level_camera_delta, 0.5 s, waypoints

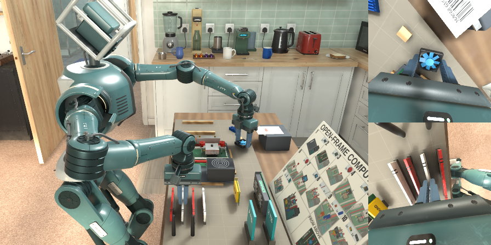R -5 629 766, 0 100 -1, -100 0 2, 5. L 257 637 1162, 0 100 0, 55 0 -84, 53. Base. Camera 683, 0 42 91, 100 0 0

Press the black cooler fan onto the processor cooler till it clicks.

R500500500500500500495 L415421454500543501490
